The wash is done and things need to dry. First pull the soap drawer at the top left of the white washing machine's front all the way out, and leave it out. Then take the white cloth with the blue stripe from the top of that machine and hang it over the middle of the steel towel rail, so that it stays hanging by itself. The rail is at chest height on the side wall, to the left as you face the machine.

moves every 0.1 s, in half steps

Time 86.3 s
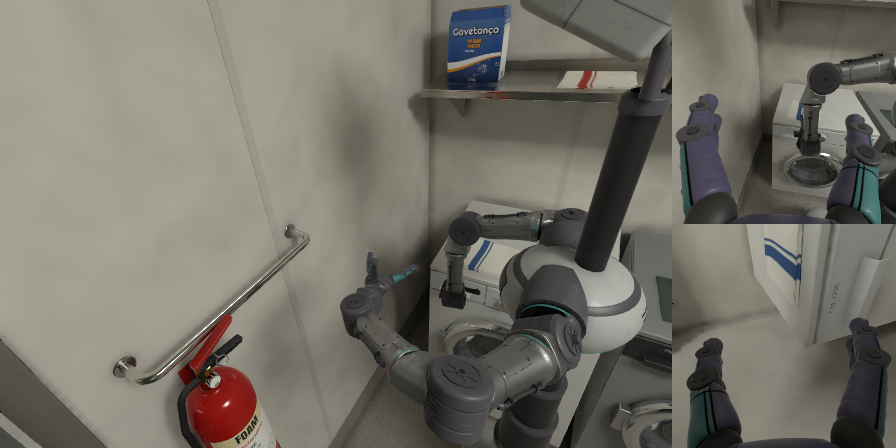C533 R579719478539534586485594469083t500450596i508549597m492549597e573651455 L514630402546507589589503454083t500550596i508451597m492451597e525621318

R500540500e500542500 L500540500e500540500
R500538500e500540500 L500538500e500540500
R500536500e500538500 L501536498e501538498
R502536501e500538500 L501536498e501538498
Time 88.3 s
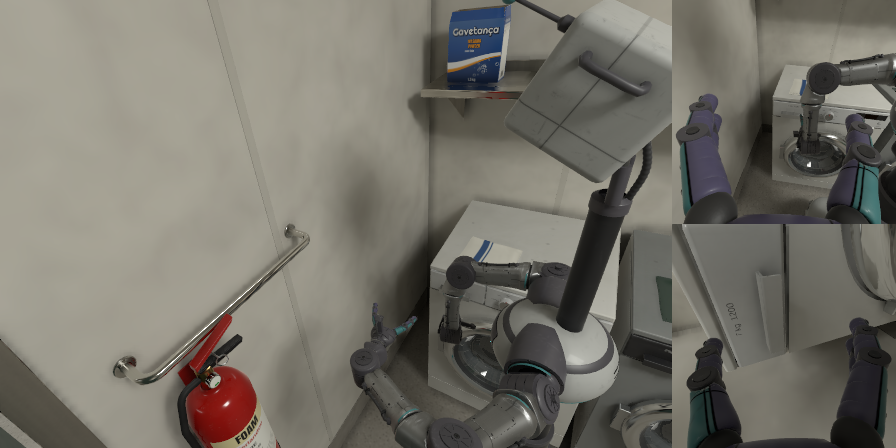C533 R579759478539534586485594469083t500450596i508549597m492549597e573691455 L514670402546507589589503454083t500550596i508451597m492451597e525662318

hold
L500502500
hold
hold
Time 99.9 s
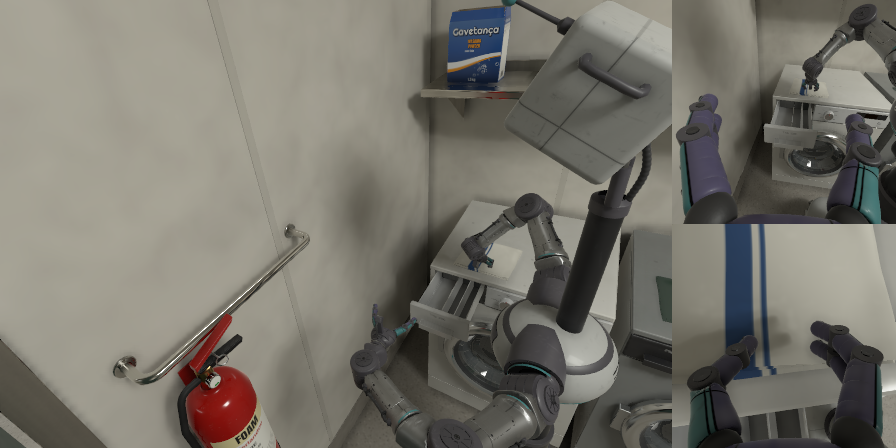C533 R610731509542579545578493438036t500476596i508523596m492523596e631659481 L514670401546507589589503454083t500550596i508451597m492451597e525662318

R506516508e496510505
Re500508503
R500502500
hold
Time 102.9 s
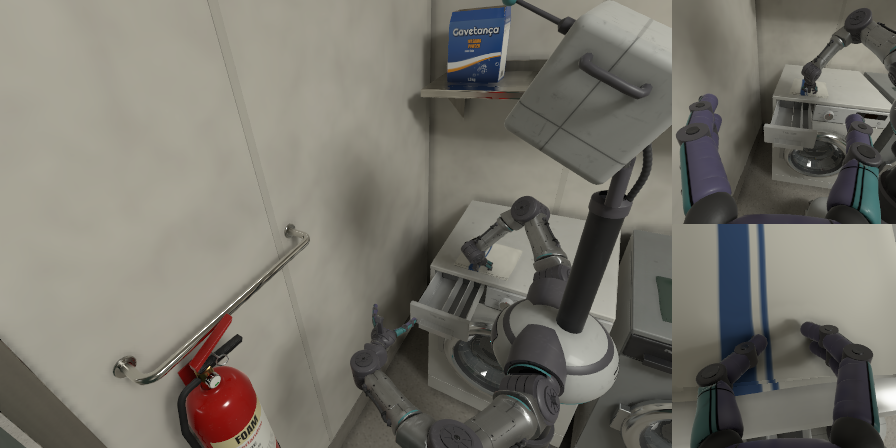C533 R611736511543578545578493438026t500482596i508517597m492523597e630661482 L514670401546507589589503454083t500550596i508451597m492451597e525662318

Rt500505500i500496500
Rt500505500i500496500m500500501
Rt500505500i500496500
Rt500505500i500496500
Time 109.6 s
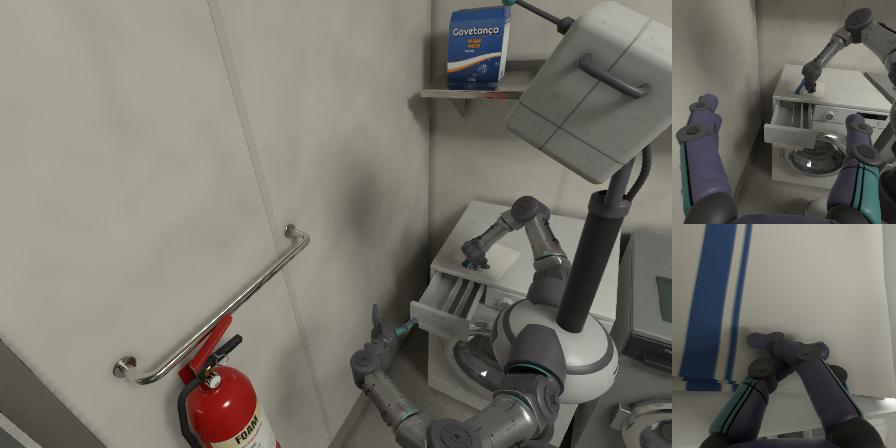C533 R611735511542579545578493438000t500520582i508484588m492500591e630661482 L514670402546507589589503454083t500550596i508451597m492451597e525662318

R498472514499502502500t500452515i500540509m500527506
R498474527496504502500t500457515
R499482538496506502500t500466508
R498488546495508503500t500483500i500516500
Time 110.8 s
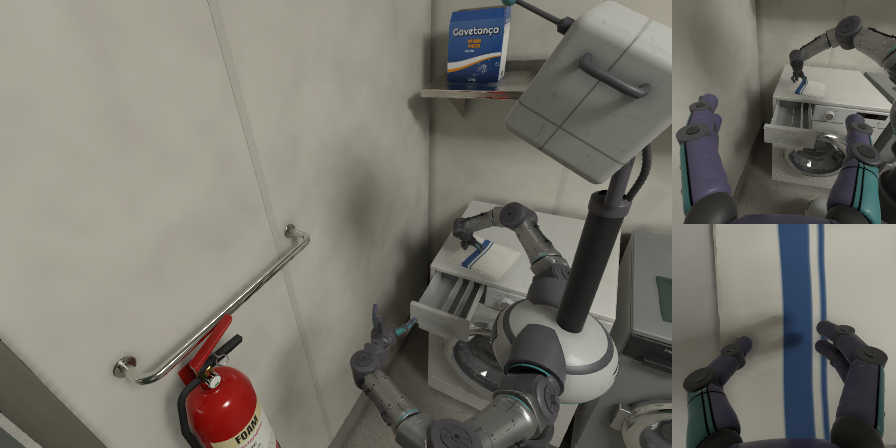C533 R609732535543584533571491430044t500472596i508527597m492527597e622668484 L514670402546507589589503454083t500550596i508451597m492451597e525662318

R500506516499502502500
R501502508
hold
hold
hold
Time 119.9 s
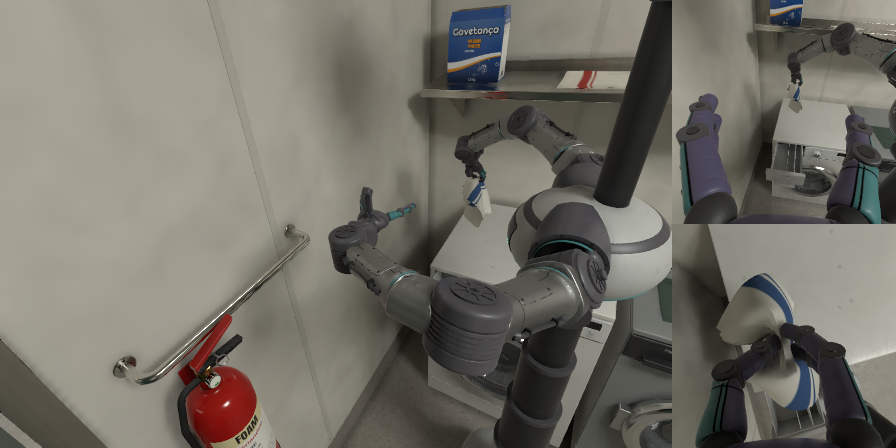C533 R609655537544584531570490429000t500494595i508503597m492507594e619591485 L514589402546507589589503454083t500550596i508451597m492451597e526582318

R501462498e500462500 L500462500e500462500
R500462500e500464500 L500464500e500462500
R500466500e499466502 L500466500e498464499
R500472500e496468502 L501472498e498466499
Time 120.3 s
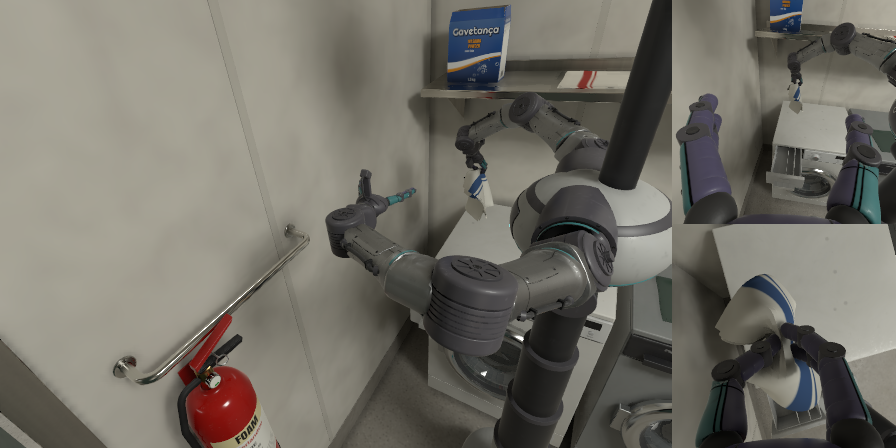C533 R609647537544584531570490429000t500494595i508503597m492507594e619583485 L513581402546507589589503454083t500550596i508451597m492451597e526574318

R500480500e497478500 L501480498e498474499
R500488500e500488500 L500488500
L500494500
R500496500
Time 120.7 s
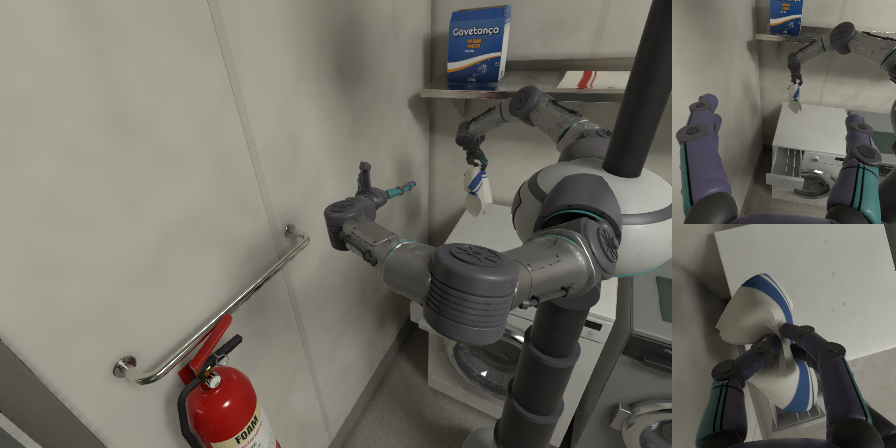C533 R609645537544584531570490429000t500494595i508503597m492507594e619580485 L513579402546507589589503454083t500550596i508451597m492451597e525571318

hold
hold
hold
hold
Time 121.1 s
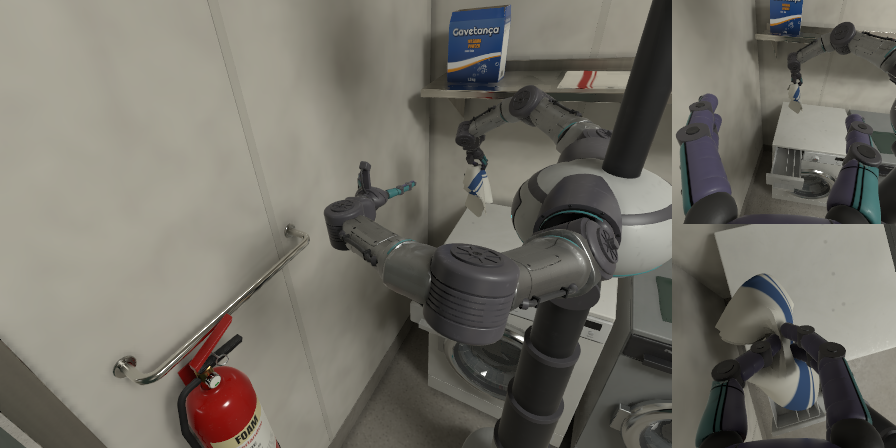C533 R609644537544584531570490429000t500494595i508503597m492507594e619580485 L513579402546507589589503454083t500550596i508451597m492451597e525571318

hold
hold
hold
hold
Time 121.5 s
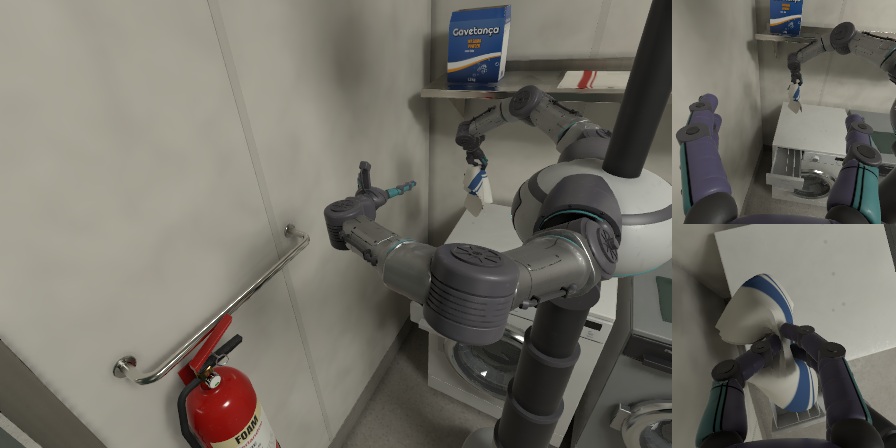C533 R609644537544584531570490429000t500494595i508503597m492507594e619580485 L513579402546507589589503454083t500550596i508451597m492451597e525571318

hold
hold
hold
hold
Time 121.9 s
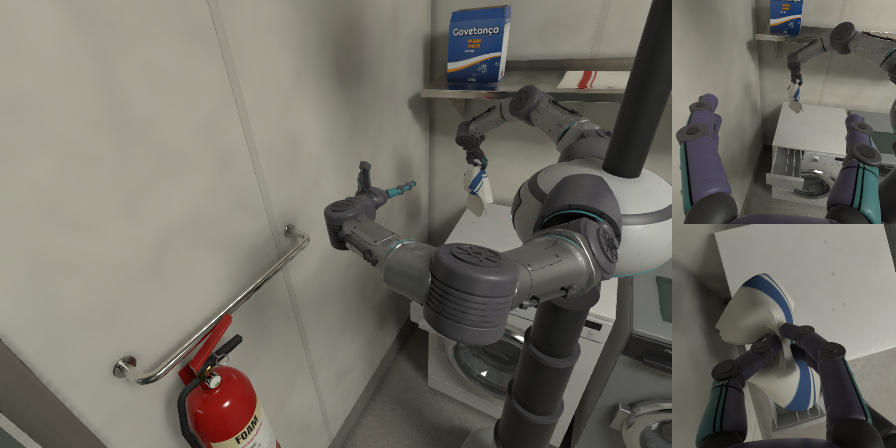C533 R609644537544584531570490429000t500494595i508503597m492507594e619580485 L513579402546507589589503454083t500550596i508451597m492451597e525571318

hold
hold
hold
hold
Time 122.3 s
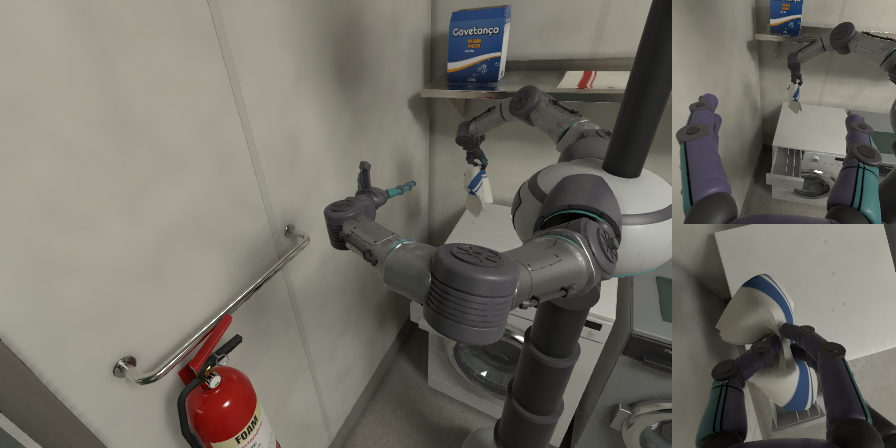C533 R609644537544584531570490429000t500494595i508503597m492507594e619580485 L513579402546507589589503454083t500550596i508451597m492451597e525571318

hold
hold
hold
hold
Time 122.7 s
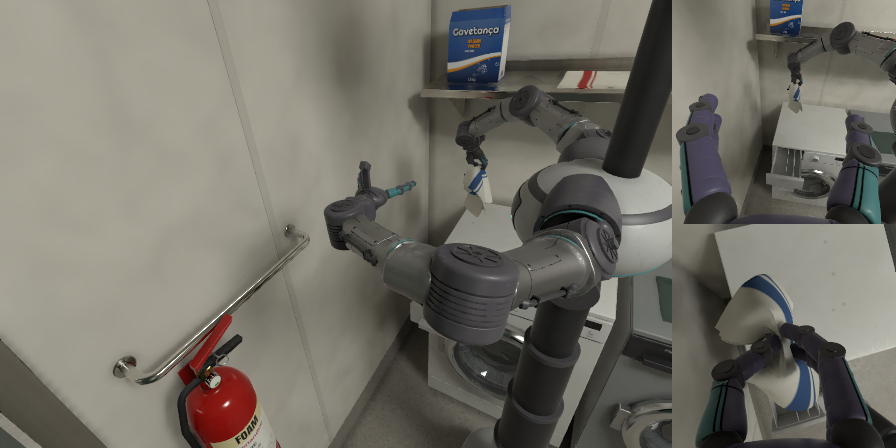C533 R609644537544584531570490429000t500494595i508503597m492507594e619580485 L513579402546507589589503454083t500550596i508451597m492451597e525571318

hold
hold
hold
hold
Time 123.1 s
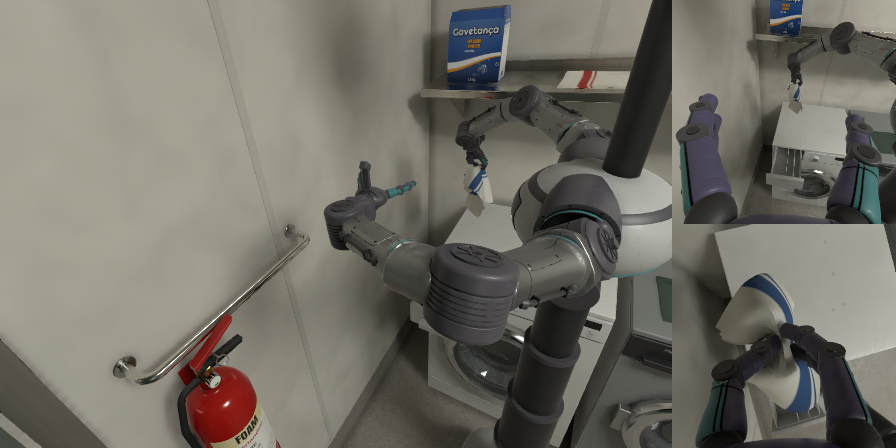C533 R609644537544584531570490429000t500494595i508503597m492507594e619580485 L513579402546507589589503454083t500550596i508451597m492451597e525571318

hold
hold
hold
hold
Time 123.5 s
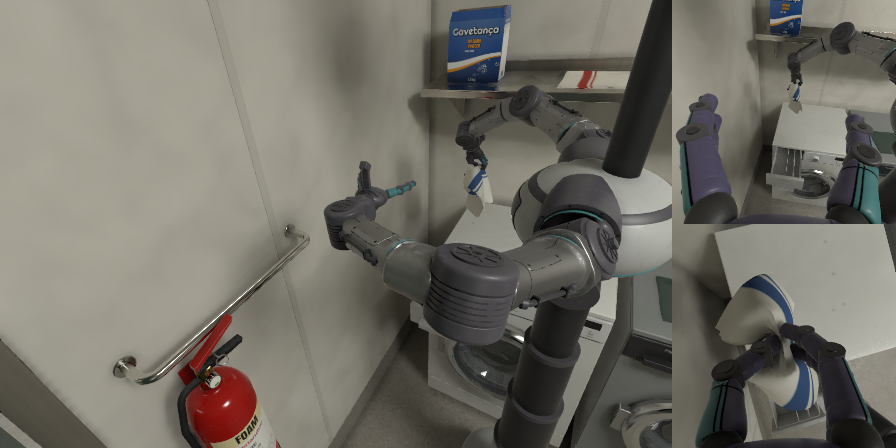C533 R609644537544584531570490429000t500494595i508503597m492507594e619580485 L513579402546507589589503454083t500550596i508451597m492451597e525571318

hold
hold
R492498491502498501500 L499504502t500497500i500503500m500503500
R481494479500498506500 L499512504500498500500t500494500i500506500m500506500
R466490466501496511500 L498524506499496502500t500491500i500509500m500509500
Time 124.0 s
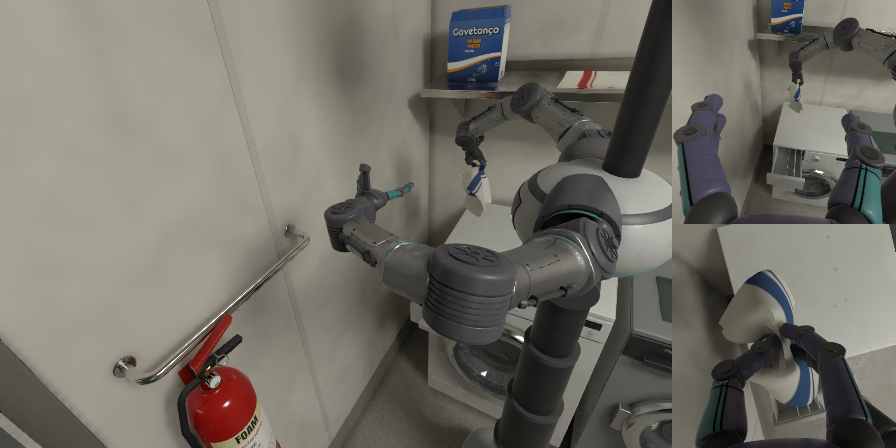C533 R606644534541586532571492430000t500494595i508503597m492507594e619578485 L513581402545507589589503455079t500546596i508455597m492455597e525571318

R453488451501492514500 L495534509t500490500i500510500m500510500
R439486436501490517500 L494544513499496502500t500490500i500511500m500511500
R430484428503490521500e504466490 L493550515496494502500t500492500i500511500m500511500
R427484426503490521500e498472490 L491552516496494502500t500494500i500504500m500504500
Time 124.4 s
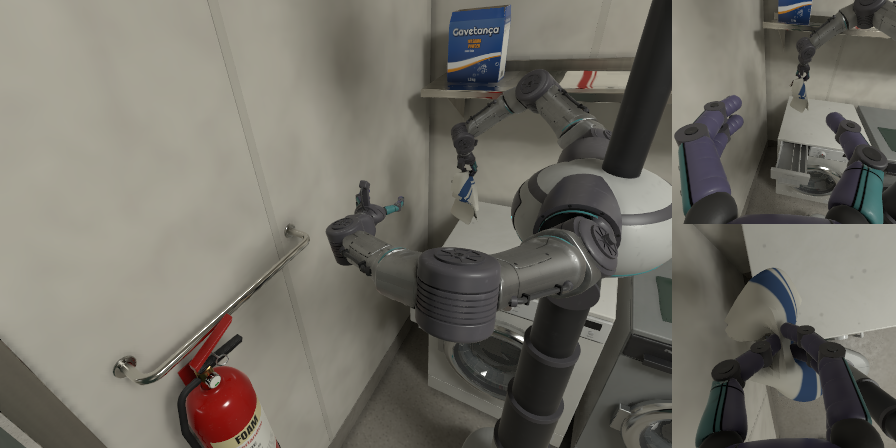C533 R592641520526590536576504436000t500494595i508503597m492507594e620570483 L512591405542510590591503458056t500535596i508468597m492468597e523573320

R428484424503488521500e491474489 L493552515497494503500t500495500i500504500m500504500
R429484426502488523500m500479487e484474488 L494552516497494503500t500497500i500501500m500501500
R429482426500490521500e479476487 L497552516497494503500t500495500i500509499m500509499
R429480426501490520500e472478486 L504550514497494503500t500503500i500501500m500501500
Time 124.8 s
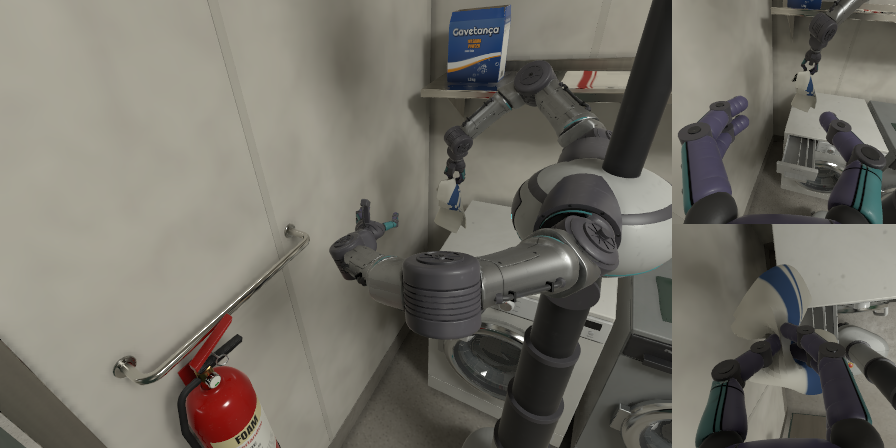C533 R576637503508592539580518442000t500494595i508503597m492507594e617565480 L510602409537512592592504462047t500530596i508472597m492472597e520576324

R431476424503490518500e469478484 L511548512497494500500t500501500i500501500m500501500
R435472422503490518500e469478481 L518546513497496500500t500499500i500501500m500501500
R438472422501490520500 L525546514497496503500t500483497i500513498m500513498
R436470424500492518500 L528546514497494503500t500499500i500500499m500500499
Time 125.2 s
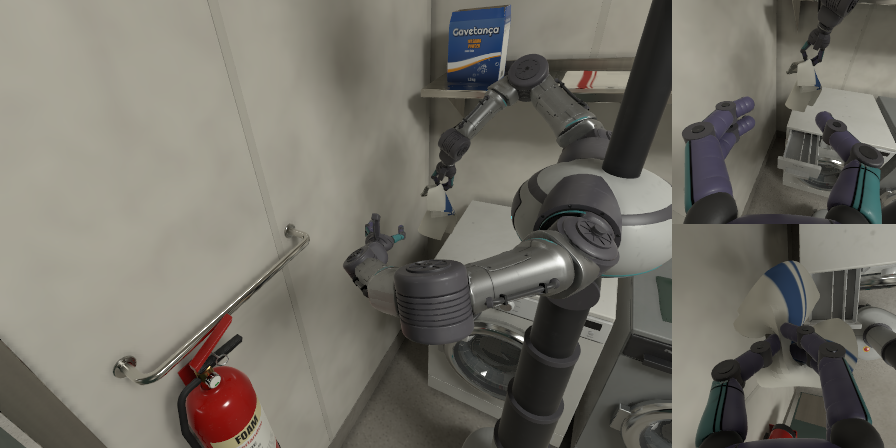C533 R561631486492591541580530449000t500494595i508503597m492507594e610560476 L515613412534514593594505466035t500524596i508477596m492477596e518581326

R436470424501492517500 L528546514499494502500t500497499i500499500m500499500
R438470422501490517500e458482469 L525548514499494502500t500506501i500493501m500493501
R438470422501490517500e458486469 L525546514496496502500t500503500
R445474432503492515500e461488469 L525540511496496502500
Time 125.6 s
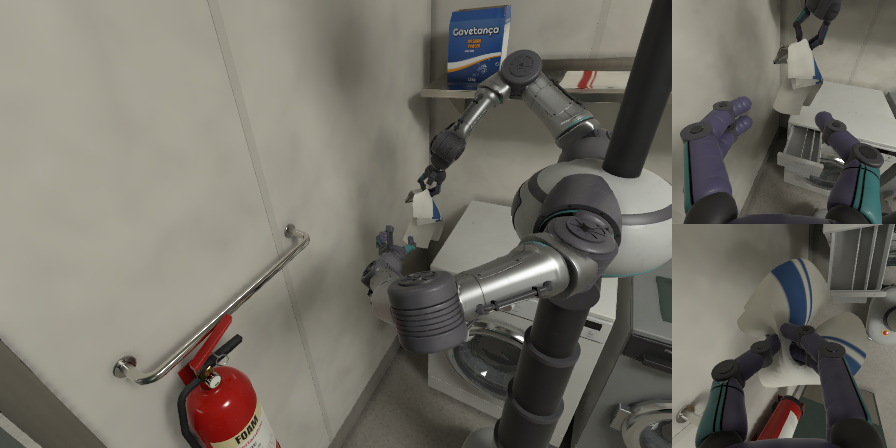C533 R547625469478588541579541455000t500494595i508503597m492507594e600555469 L520623415530517594595505469045t500528596i508472597m492472597e517587328

R455478442502494513500e467492471 L521534510499496502500
R467484458501496508500 L515524507
R480488475500496506500 L510514504500498500500
R489494488 L506508502
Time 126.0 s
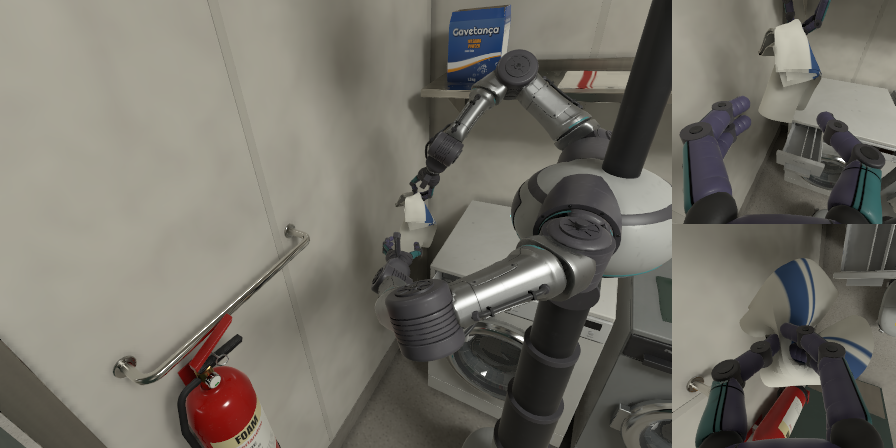C533 R540622461472587541578546458000t500494595i508503597m492507594e595554464 L523628416528517595596505471046t500529596i508472597m492472597e516592329

R497498497500500503500 L502502501
hold
hold
hold
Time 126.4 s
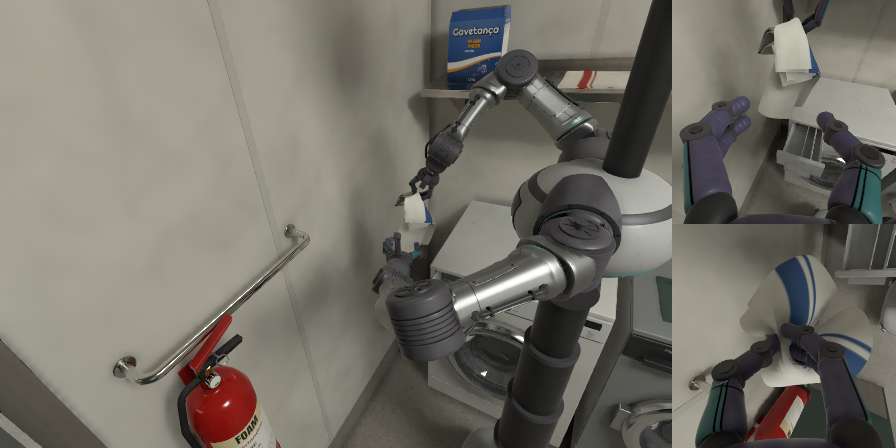C533 R540622461471586541578546457000t500494595i508503597m492507594e594554463 L523628416528517595596505471046t500529596i508472597m492472597e516592329

hold
hold
hold
hold
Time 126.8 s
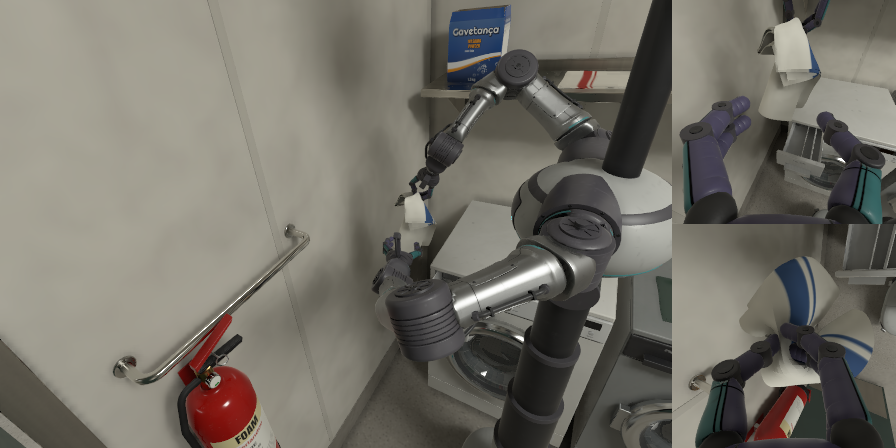C533 R540622461471586541578546457000t500494595i508503597m492507594e594554463 L523628416528517595596505471046t500529596i508472597m492472597e516592329

hold
hold
hold
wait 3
R500498500500502500500 L506504502503498500500
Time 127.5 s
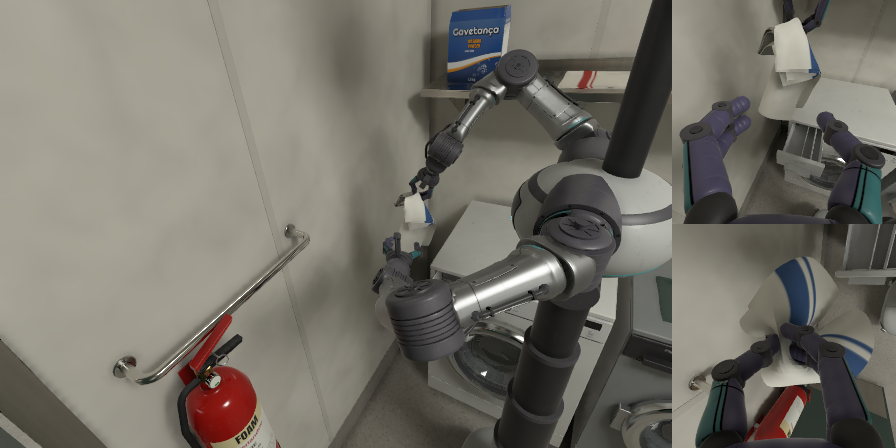C533 R540622461471586541578546457000t500494595i508503597m492507594e594554463 L523628417527517595596506471046t500529596i508472597m492472597e516592329

R500498500500506500500 L512512508508496497500
R501500498500514500500 L519520514515494492500
R500500500500520500500 L528530519521492491500
R498500499500524500500 L534538524526488488500
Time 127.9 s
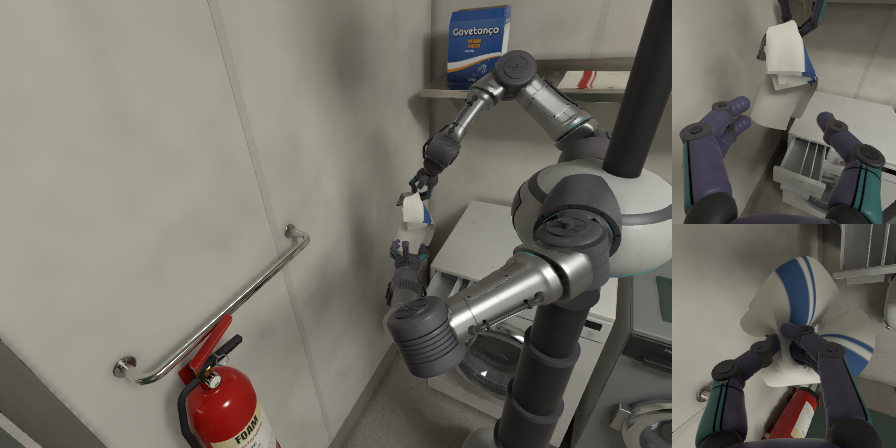C533 R540622461475586544573546450000t500494595i508503597m492507594e593554462 L527633420524506597597504476046t500529596i508472597m492472597e517602330

R498498499500528500500 L537542527529486485500
R500498500500530500500 L541540533529484485500
R500500500500530500500 L541536538530484486500
R500500500500528500500 L540530542529486488500
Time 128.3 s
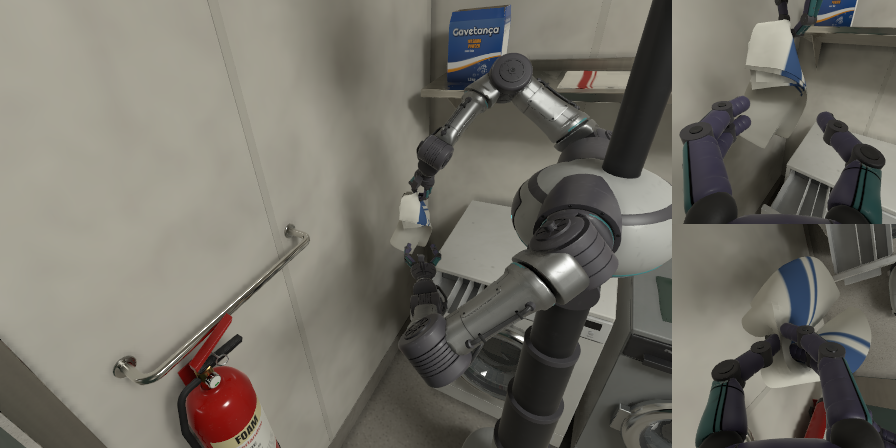C533 R540622461487586548559546434000t500494595i508503597m492506594e589554459 L536642428511479597599496488046t500529596i508472597m492472597e522620338

R500500500500528500500t500529474 L540524545527488487500
R500500500500526500500e488508495 L536520544523488488500
R500498500500522500500 L530516539519490490500
R500498500500516500500 L522510527514494493500
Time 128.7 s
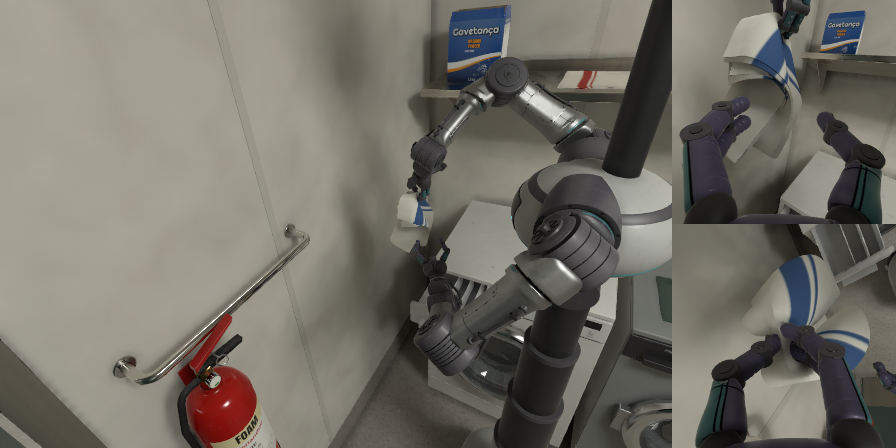C533 R540622461496587550546546424000t500494595i508503597m492506594e586555457 L543646437501462593599489495046t500529596i508472597m492472597e530633350

R501500498500510500500 L515506516508496497500
L508502507504498498500
hold
L500500500
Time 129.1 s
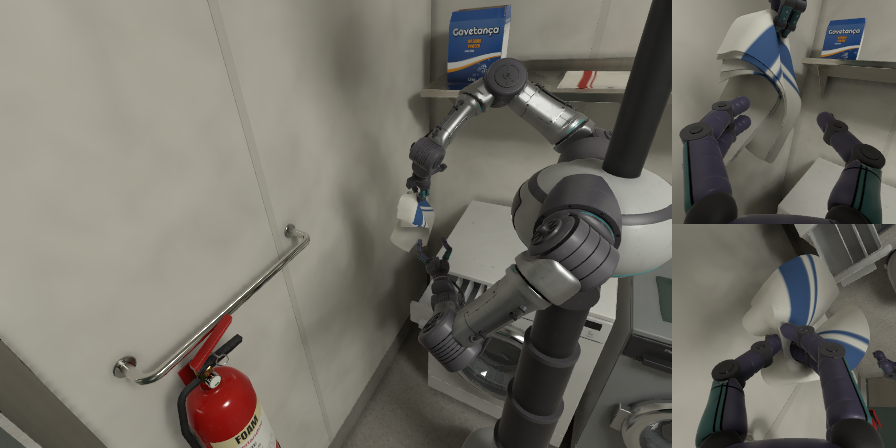C533 R540622461497587550544546423000t500494595i508503597m492506594e586555456 L545646438499460592599488496046t500529596i508472597m492472597e533635353

hold
hold
hold
hold
hold
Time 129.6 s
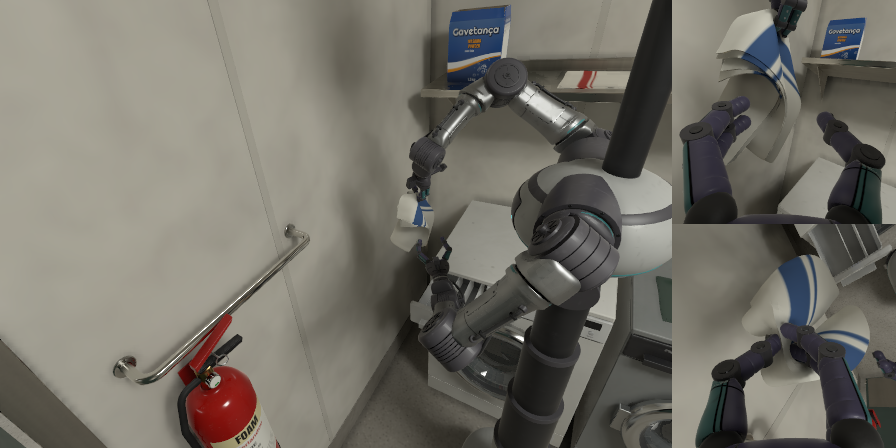C533 R540622461497587550544546423000t500494595i508503597m492506594e586555456 L544646438499460592599488496046t500529596i508472597m492472597e533635353

hold
hold
hold
hold
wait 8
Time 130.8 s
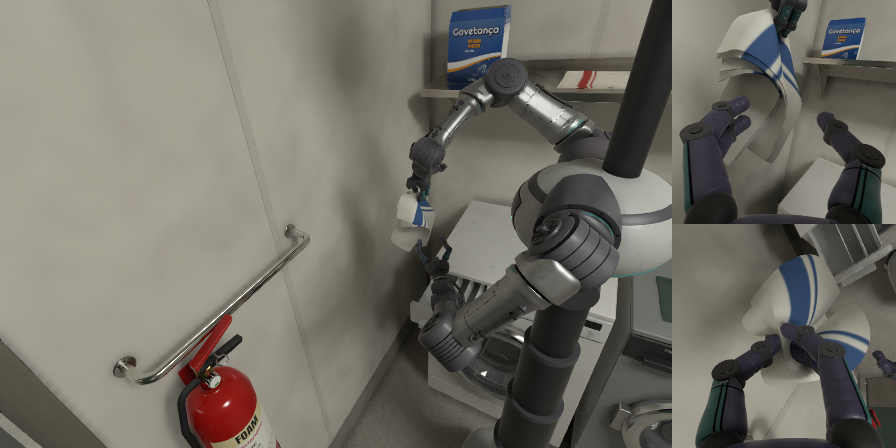C533 R540622461497587550544546423000t500494595i508503597m492506594e586555456 L544646438499460592599488496046t500529596i508472597m492472597e533635353

L502498507
L500496516
L499492526
L500490534
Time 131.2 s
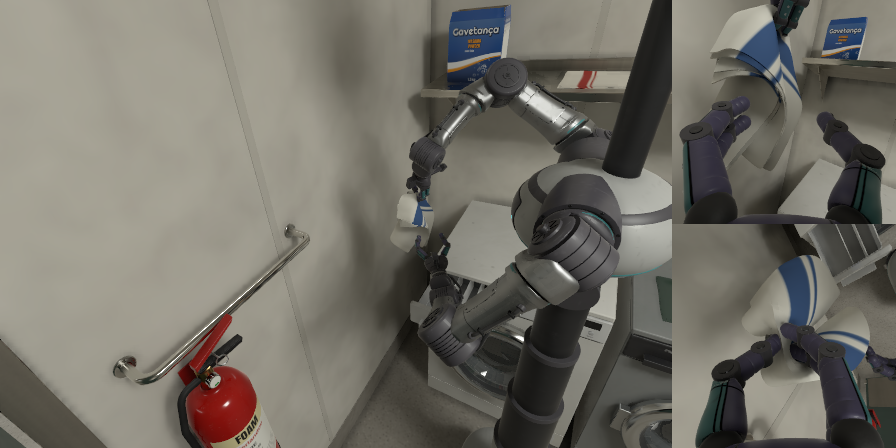C533 R540622461497587550544546423000t500494595i508503597m492506594e586555456 L544645443499460592599488496046t500529596i508472597m492472597e533635356

L499488538
L499486538
L500486537
L500484534
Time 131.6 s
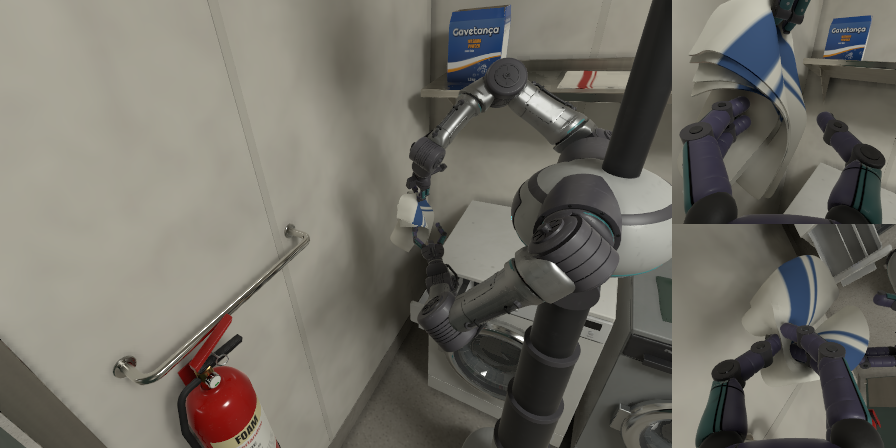C533 R540622461497587550544546423000t500494595i508503597m492506594e586555456 L544642451499460592599488496046t500529596i508472597m492472597e534634363

L500484534
L499486531
L500490521
L501492514
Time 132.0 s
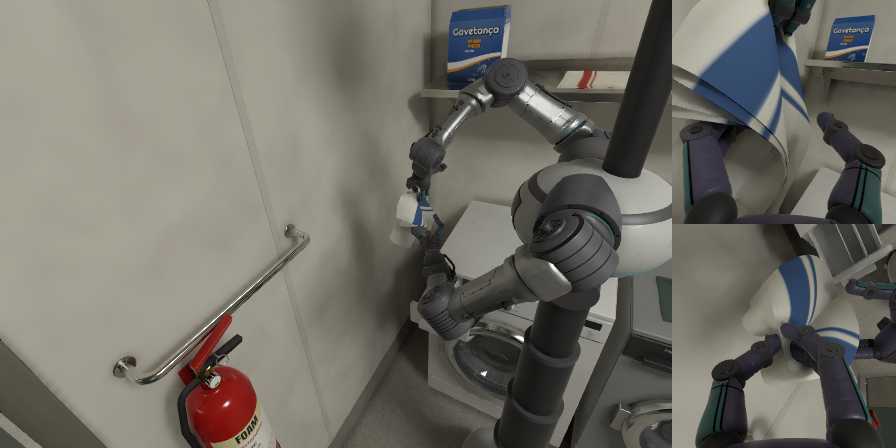C533 R540622461497587550544546423000t500494595i508503597m492506594e586555456 L544640457499460592599488496046t500529596i508472597m492472597e535633368

hold
hold
hold
Lt500498500i500502500m500502500
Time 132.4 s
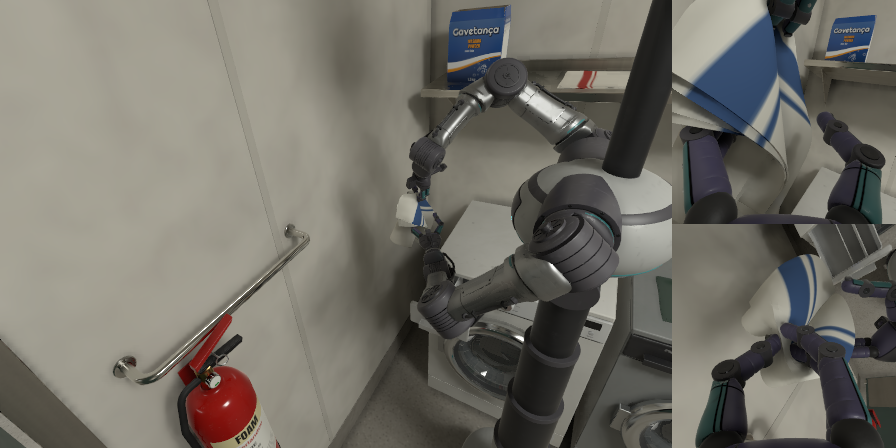C533 R540622461497587550544546423000t500494595i508503597m492506594e586555456 L544639458499460592599488496046t500529596i508472597m492472597e535633369

Lt500495500i500505500m500505500
hold
Lt500495500i500505500m500505500
Lt500495500i500505500m500505500
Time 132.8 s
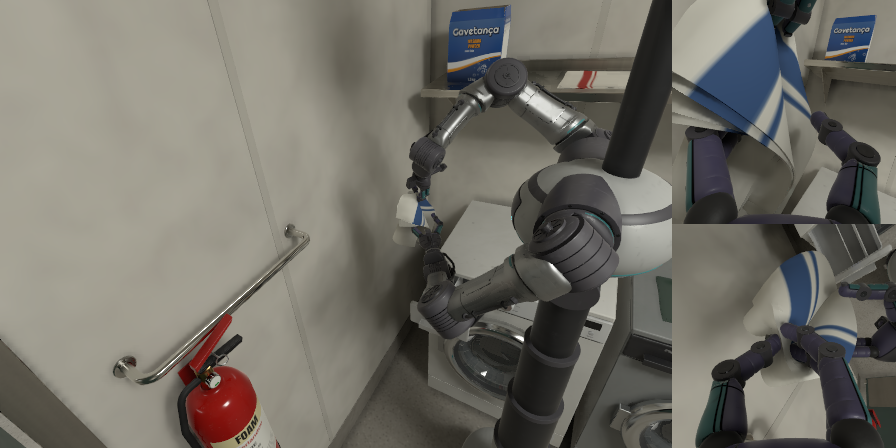C533 R540622461497587550544546423000t500494595i508503597m492506594e586555456 L544639458499460592599488496036t500524596i508477597m492477597e535633369

Lt500495500i500505500m500505500
Lt500495500i500505500m500505500
Lt500495500i500505500m500505500
Lt500495500i500505500m500505500
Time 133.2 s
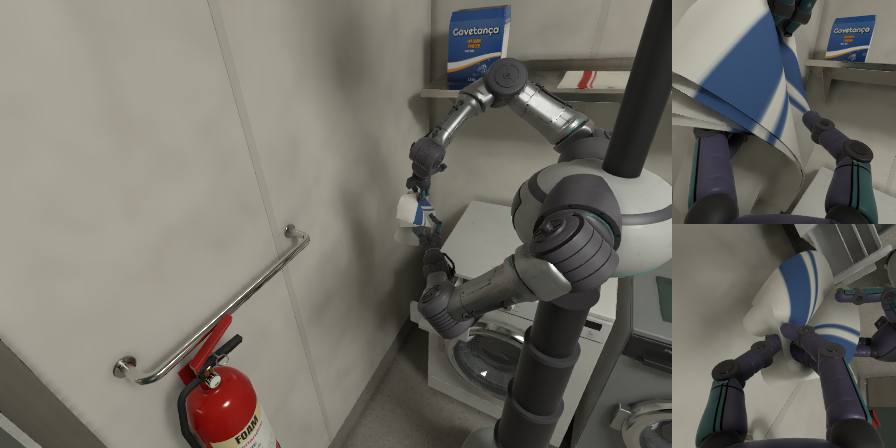C533 R540622461497587550544546423000t500494595i508503597m492506594e586555456 L544639458499460592599488496024t500518596i508482597m492482597e535633369

Lt500495500i500506500m500506500
Lt500495500i500506500m500506500
Lt500495500i500506500m500506500
Lt500495500i500506500m500506500
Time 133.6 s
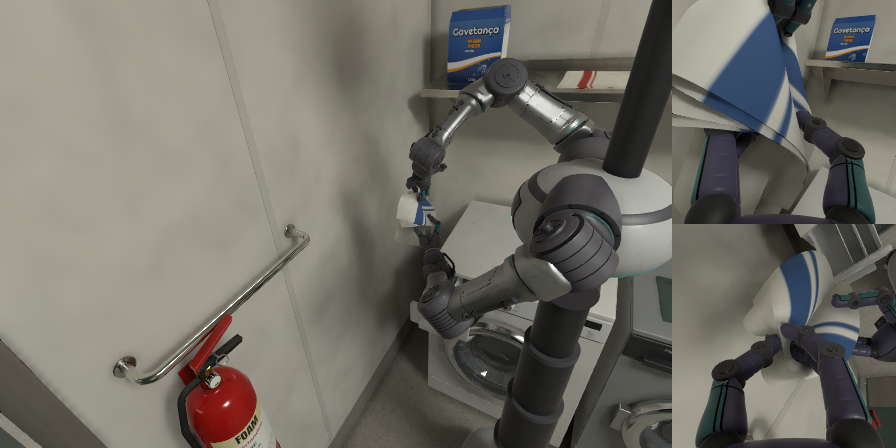C533 R540622461497587550544546423000t500494595i508503597m492506594e586555456 L544639458499460592599488496012t500512596i508489597m492488597e535633369

Lt500495500i500506500m500506500
Lt500495500i500506500m500506500
Lt500495500i500506500m500506500
Lt500495500i500506500m500506500
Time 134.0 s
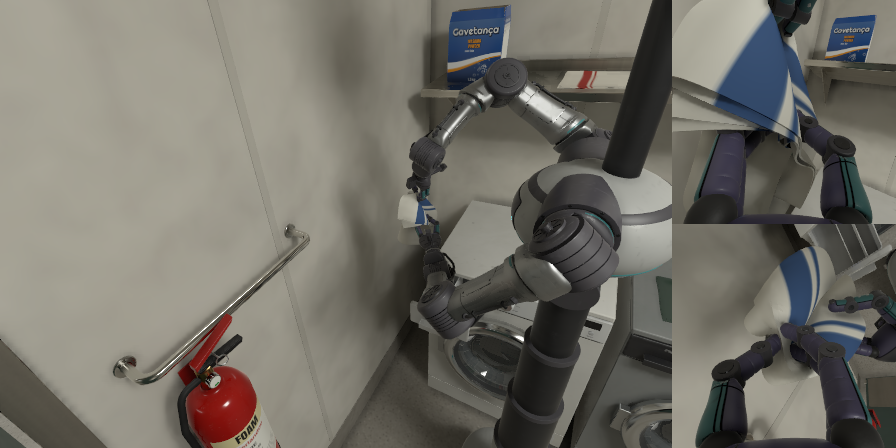C533 R540622461497587550544546423000t500494595i508503597m492506594e586555456 L544639458499460592599488496002t500507596i508494598m492494598e535633369

Lt500494499i500507499m500507499
Lt500494499i500508499m500508499
Lt500496498i500506498m500505498
Lt500482490i500515492m500515492
Lt500471478i500525483m500524483
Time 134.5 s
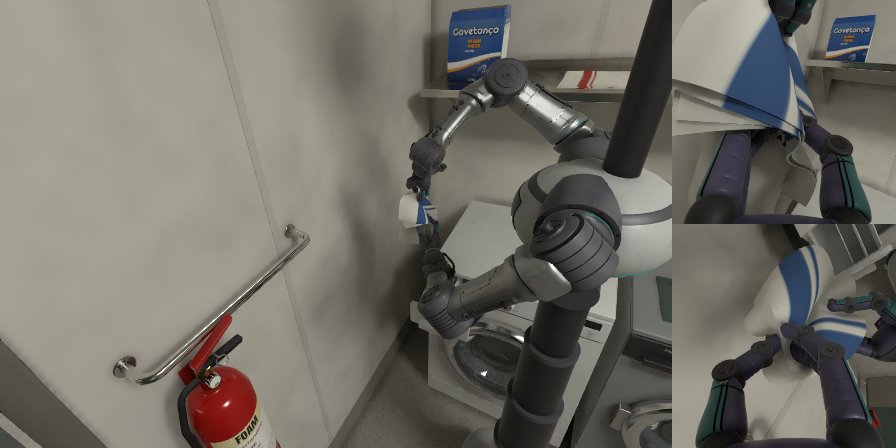C533 R540622461497587550544546423000t500494595i508503597m492506594e586555456 L544639458499460592599488496000t500507597i508496599m492496598e535633369

Lt500466467i500531475m500530476
hold
Lt500467468i500530476m500529477
hold
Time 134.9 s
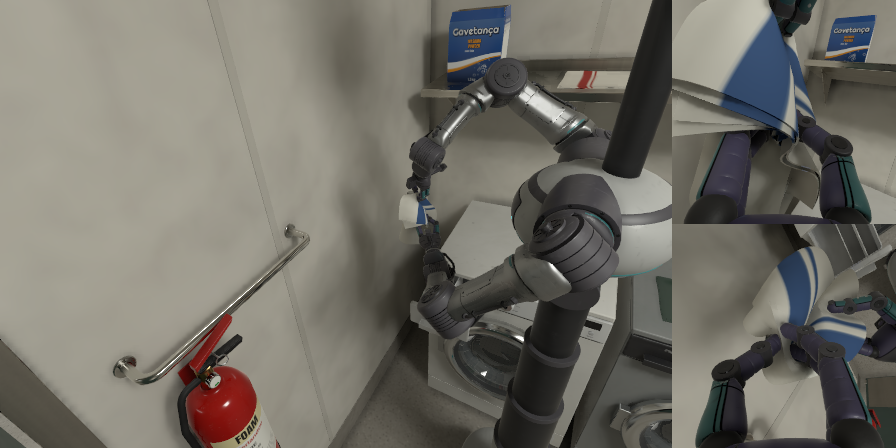C533 R540622461497587550544546423000t500494595i508503597m492507594e586555456 L544639458499460592599488496000t500506597i508496598m492497598e535633369

Lt500467469
hold
hold
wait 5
Le514514493
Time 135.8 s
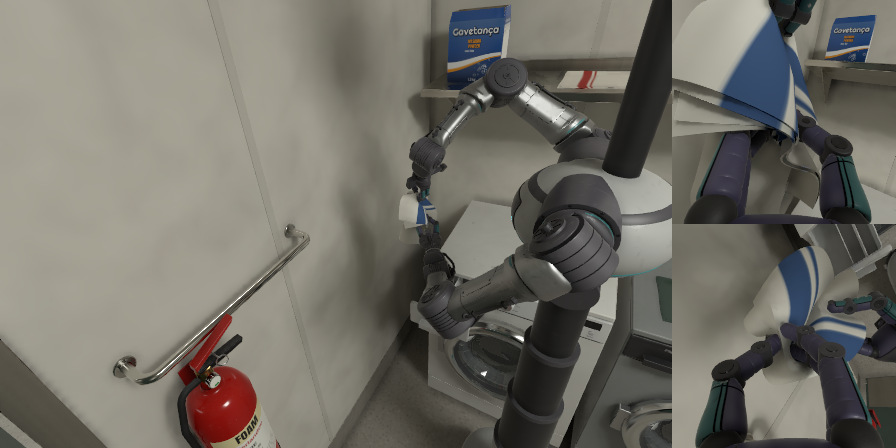C533 R540622461497587550544546423000t500494595i508503597m492507594e586555456 L544639458499460592599488496000t500506597i508496598m492497598e535633369

Le529528485
Le536532486
Le536528489
Le536524492
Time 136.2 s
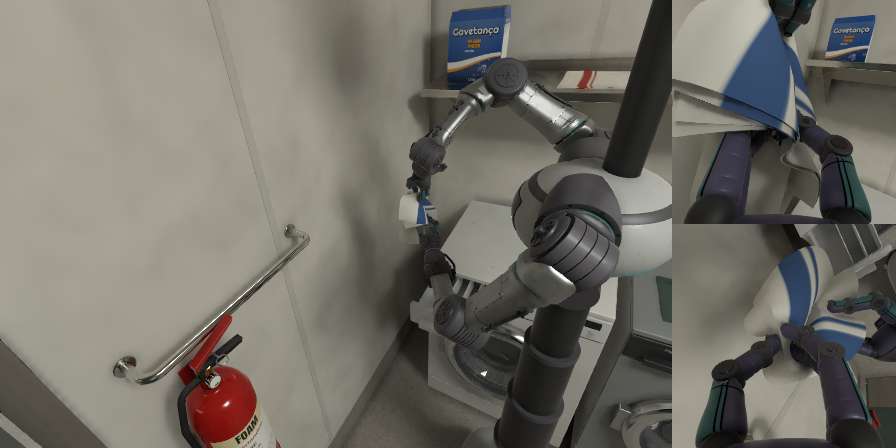C533 R540622461497587550544546423000t500494595i508503597m492507594e586555456 L544639458499460592599488496000t500506597i508496598m492497598e542639366

Le536522495
Le535520499
Le534518500
Le533514502
